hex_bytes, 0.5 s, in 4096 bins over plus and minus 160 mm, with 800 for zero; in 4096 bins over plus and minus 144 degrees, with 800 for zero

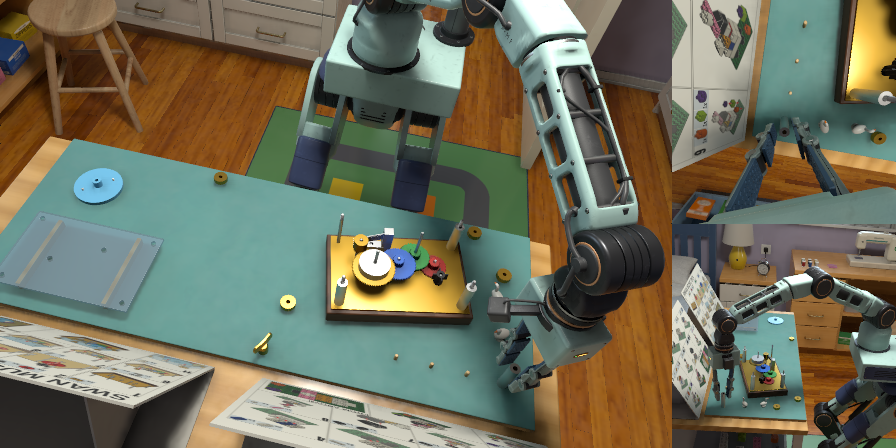R 320 700 302, 0 100 0, -25 0 97, 29. Base. Camera 772, 7 79 61, 100 -9 0

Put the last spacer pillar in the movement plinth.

8007FF817800800800FFB800800800
